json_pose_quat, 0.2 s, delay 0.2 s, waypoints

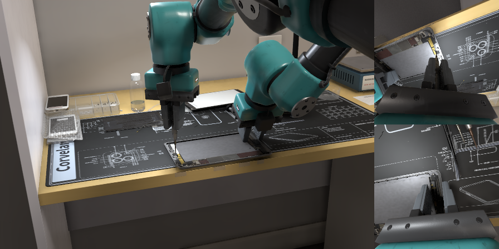R 809 -116 22, 45 -14 -88, -29 -96 0, 24. L 830 66 84, 0 0 -100, 74 67 0, 10. Camera 123 465 393, 80 -48 -37, -53 -85 -4
{"right": {"position": [0.809, -0.116, 0.022], "rotation": [0.036, 0.959, -0.140, 0.242], "gripper": 0.024}, "left": {"position": [0.830, 0.066, 0.084], "rotation": [0.002, 0.406, 0.914, 0.001], "gripper": 0.010}}

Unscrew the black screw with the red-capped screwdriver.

{"right": {"position": [0.809, -0.117, 0.021], "rotation": [0.042, 0.960, -0.139, 0.241], "gripper": 0.000}, "left": {"position": [0.831, 0.068, 0.083], "rotation": [0.002, 0.598, 0.802, 0.001], "gripper": 0.000}}
